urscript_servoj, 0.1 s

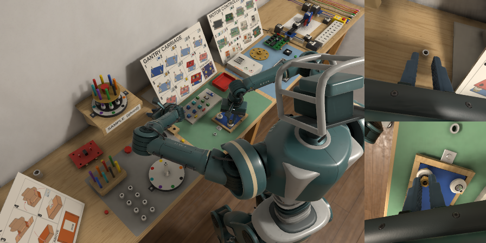R joints 95 12 -107 95 -87 73 118, 413 9 902, 0 0 -100, 57 82 0, 13. L joints 89 48 -118 96 24 -63 -73, 605 341 892, 71 37 -59, 46 -89 -1, 23. Torso joints 402. Base. Camera -279 531 1946, 58 -23 -78, -37 -93 0
servoj([1.6520, 0.2021, -1.8758, 1.6648, -1.5132, 1.2801, 2.0512]) # right
rq_move(225) # right
servoj([1.5486, 0.8398, -2.0655, 1.6725, 0.4261, -1.1051, -1.2712]) # left
rq_move(201) # left
set_torso([0.402])
set_base([0.000, 0.000, 0.0000])

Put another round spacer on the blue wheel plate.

servoj([1.6526, 0.2013, -1.8763, 1.6660, -1.5137, 1.2802, 2.0528]) # right
rq_move(255) # right
servoj([1.5133, 0.7958, -2.0624, 1.5487, 0.4462, -1.0326, -1.2864]) # left
